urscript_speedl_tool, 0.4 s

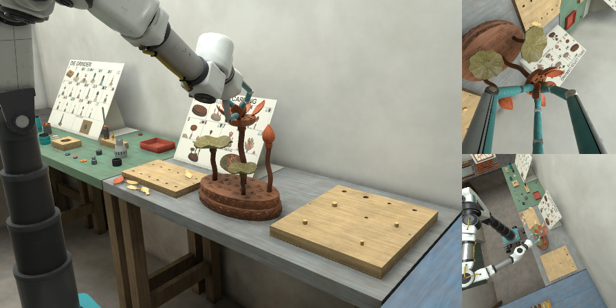R 9 237 1143, 16 57 81, 19 -82 54, 5, tips 0 -19 198, 3 -2 200, -4 -1 199. Base. Camera 543, -1 31 95, 100 4 0

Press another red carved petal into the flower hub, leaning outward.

speedl(in_tool([-0.001, -0.009, 0.005, 0.00, 0.00, 0.00]), a=5)
rq_move(227)
set_thumb([0.000, 0.000, 0.000])
set_index([0.000, 0.000, 0.000])
set_middle([0.000, 0.000, 0.000])
set_base([0.000, 0.000, 0.000])
